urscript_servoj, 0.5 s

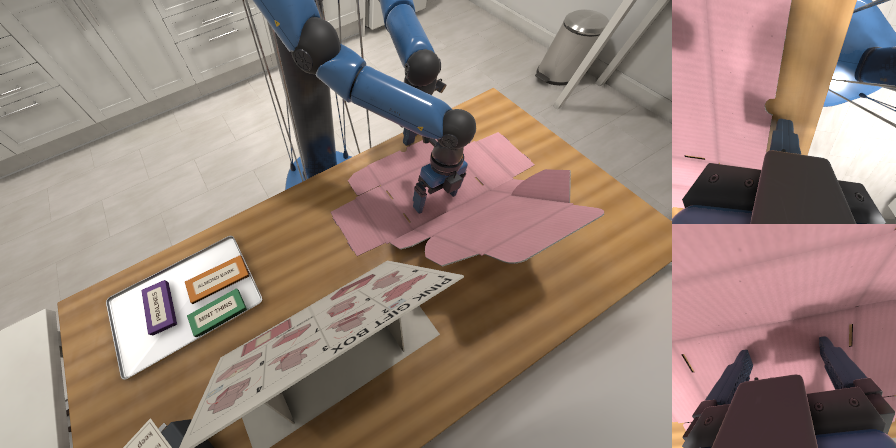R joints -32 29 51 -2 -77 34, 529 56 16, 7 0 -100, -4 -100 0, 94. L joints -22 -14 105 0 -91 -70, 329 118 16, 0 0 -100, -100 2 0, 0. Torso joints 785. Base. Camera 811 -344 692, -45 19 -87, 49 87 -6
servoj([-0.5578, 0.5022, 0.8949, -0.0374, -1.3421, 0.6004]) # right
rq_move(0) # right
servoj([-0.3757, -0.2395, 1.8339, -0.0024, -1.5948, -1.2200]) # left
rq_move(255) # left
set_torso([0.785])
set_base([0.000, 0.000, 0.0000])

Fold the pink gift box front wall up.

servoj([-0.5571, 0.5059, 0.8593, -0.0363, -1.3121, 0.5991]) # right
servoj([-0.3506, -0.1919, 1.7773, -0.0007, -1.5887, -1.2548]) # left
set_base([0.000, 0.000, 0.0002])
